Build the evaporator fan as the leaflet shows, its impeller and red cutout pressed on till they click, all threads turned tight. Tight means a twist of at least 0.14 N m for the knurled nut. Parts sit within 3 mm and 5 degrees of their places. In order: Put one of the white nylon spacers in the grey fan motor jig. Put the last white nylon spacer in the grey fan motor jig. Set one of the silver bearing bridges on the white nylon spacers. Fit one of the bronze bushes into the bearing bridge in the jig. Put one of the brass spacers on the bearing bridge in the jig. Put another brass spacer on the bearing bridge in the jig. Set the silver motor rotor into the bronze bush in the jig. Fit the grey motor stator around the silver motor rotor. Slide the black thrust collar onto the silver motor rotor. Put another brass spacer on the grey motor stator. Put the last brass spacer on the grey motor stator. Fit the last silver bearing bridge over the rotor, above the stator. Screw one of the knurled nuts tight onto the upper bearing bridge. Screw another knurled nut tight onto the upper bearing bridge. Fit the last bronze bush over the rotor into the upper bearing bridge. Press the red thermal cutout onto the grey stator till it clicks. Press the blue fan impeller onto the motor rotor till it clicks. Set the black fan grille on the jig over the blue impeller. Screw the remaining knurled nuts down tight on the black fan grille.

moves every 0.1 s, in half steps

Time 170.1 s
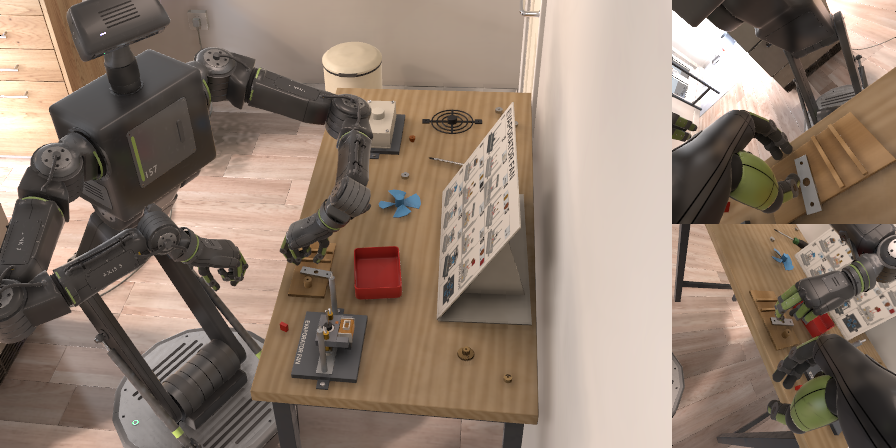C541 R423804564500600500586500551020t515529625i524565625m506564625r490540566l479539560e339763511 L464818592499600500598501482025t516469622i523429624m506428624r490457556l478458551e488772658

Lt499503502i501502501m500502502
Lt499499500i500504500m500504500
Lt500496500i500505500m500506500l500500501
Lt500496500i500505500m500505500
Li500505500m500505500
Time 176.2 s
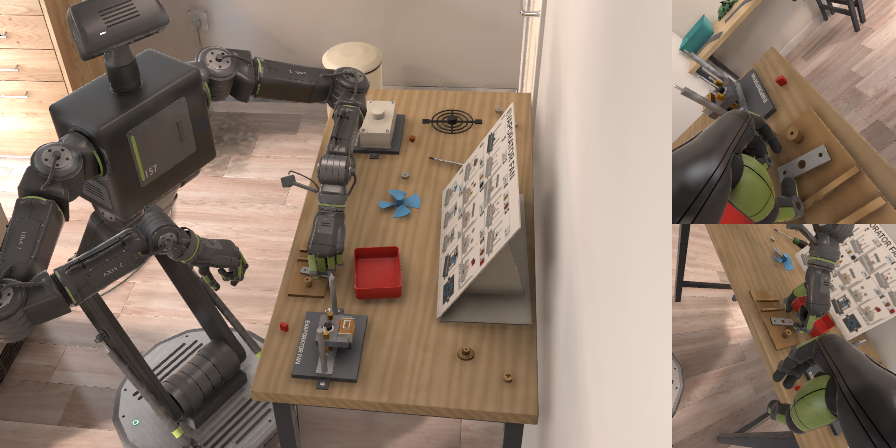C541 R423804564500600500586500551020t515529625i524565625m506564625r490540566l479539560e339763511 L471825591499600500524500597018t517476607i517430607m506456575r490460566l479461560e488773689

L499512501
L497524500
L497522500
L499512501
L499508501
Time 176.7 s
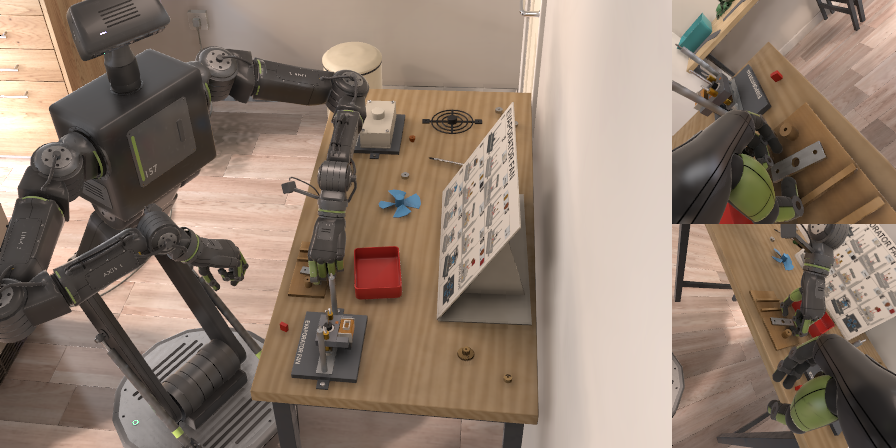C541 R423804564500600500586500551020t515529625i524565625m506564625r490540566l479539560e339763511 L471829591499600500524500597018t517476607i517430607m506456575r490460566l479461560e487775689

L499508501
hold
Lt499500500
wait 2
L500504503
L500500503
hold
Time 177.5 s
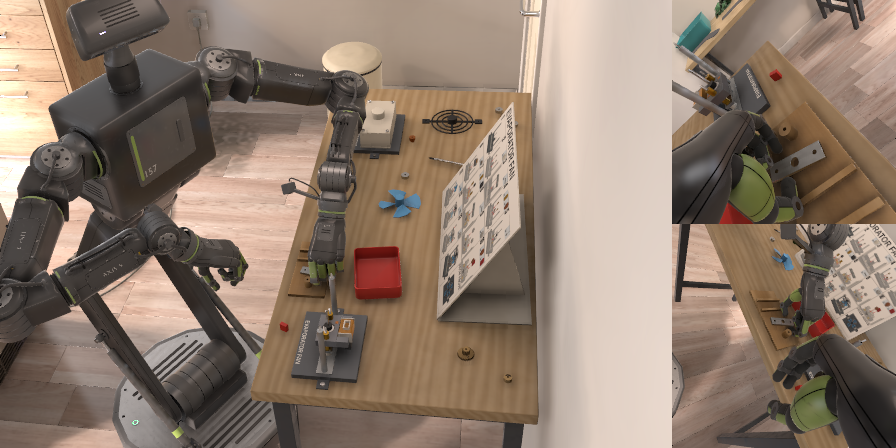C541 R423804564500600500586500551020t515529625i524565625m506564625r490540566l479539560e339763511 L471830591500600501524499597018t517476606i517430607m506456575r490460566l479461560e487775688

hold
Lt500495500i500505500
hold
hold
Li501505500
Li501505500
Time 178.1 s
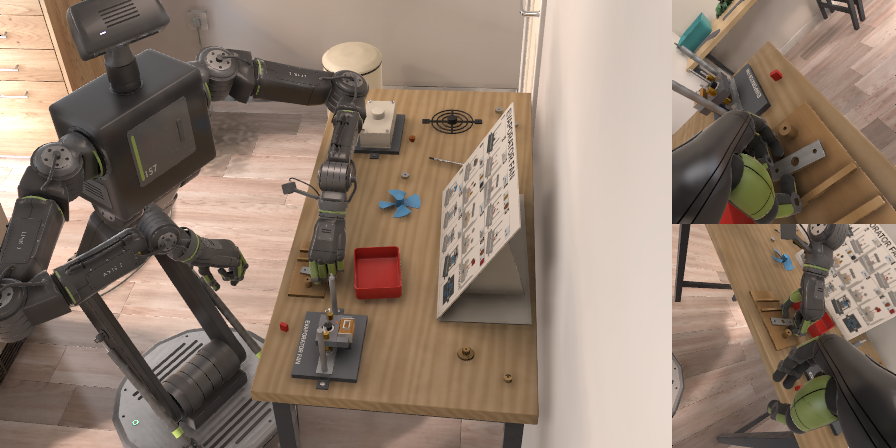C541 R423804564500600500586500551020t515529625i524565625m506564625r490540566l479539560e339763511 L471830591500600500524500597012t517472606i517434608m506456575r490460566l479461560e487775689

Lt500502500i500505500
Lt500503500i500505500
Li500505500
Li500505500
Li500505500
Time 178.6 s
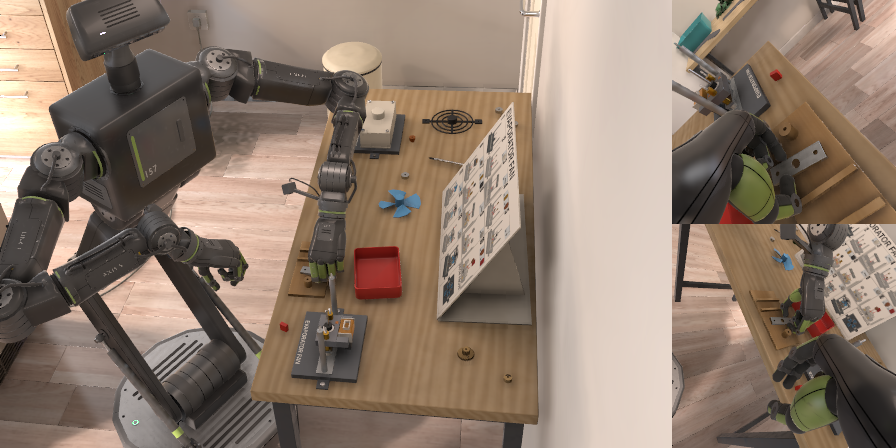C541 R423804564500600500586500551020t515529625i524565625m506564625r490540566l479539560e339763511 L471830591500600500524500597009t517474606i518442608m506456575r490460566l479461560e487775689

Lt501500500i500501499
Lt501496499i501502498m500500498r500500498l500500499
Lt501494498i501503497m500500497r500500497l500500497
Lm500500497
Lt500497498m500500497r500500497l501500497
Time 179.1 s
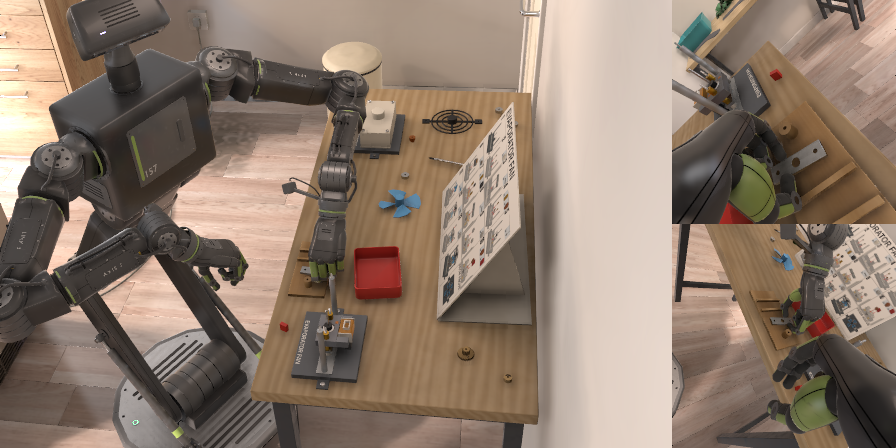C541 R423804564500600500586500551020t515529625i524565625m506564625r490540566l479539560e339763511 L471830591500600500524500597008t518472607i519441608m506456572r490460564l479461557e487775689

L497500500i501506497m500500497r500500497
Lm500500497r500500497l501499498
Lm500500497r500500497l500500498
hold
L499496501m500500497r500500497l500500498
L499492501
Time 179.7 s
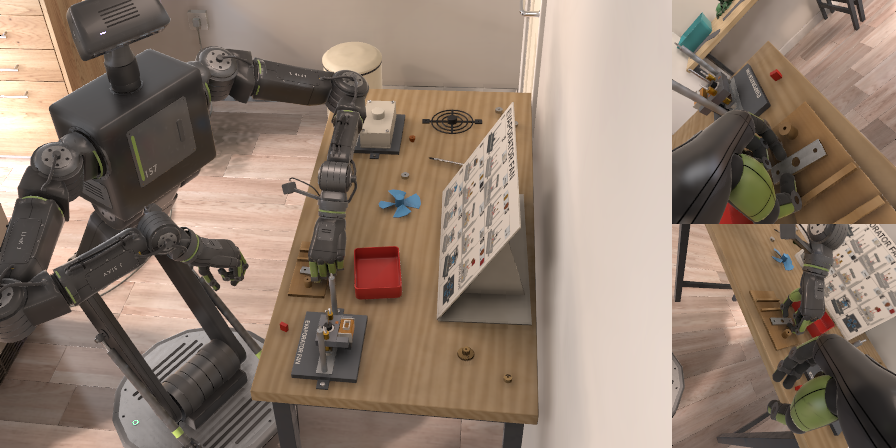C541 R423804564500600500586500551020t515529625i524565625m506564625r490540566l479539560e339763511 L471830591499600500524500597008t518472606i519441608m506456567r491460559l479461554e487775689

L497486500m500500497r500499498l500499498
L497482500
L499482501
L499484501m500499498r499499499l500499499
L499484501
